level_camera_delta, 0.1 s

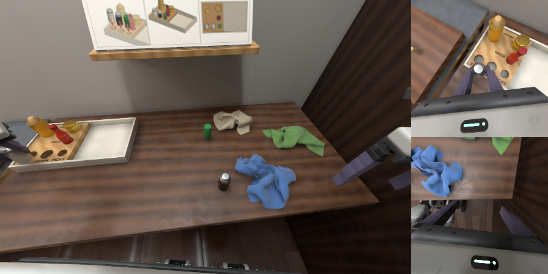R 401 347 159, 1 100 0, 100 -1 -5, 128. L -624 402 280, -36 87 35, 70 0 71, 37. Base. Head 3 49. Camera 1305, 0 75 66, 100 0 0

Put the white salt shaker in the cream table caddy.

R500500500 L499500501500500500481 B500500500 E500499
